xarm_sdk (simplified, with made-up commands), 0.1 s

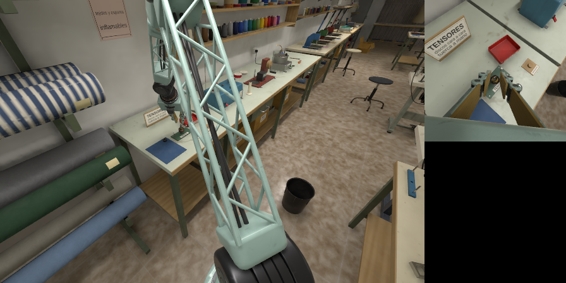R 801 -497 1004, 28 -41 -87, -84 -55 -1, 30. Camera 33 142 1607, 48 -61 -62, -79 -62 0
arm.set_servo_cartesian([800.8, -497.4, 1003.7, -179.2, -29.6, -57.2])
arm.set_gripper_position(143)

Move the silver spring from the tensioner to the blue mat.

arm.set_servo_cartesian([800.3, -501.5, 974.7, -179.7, -30.9, -57.4])
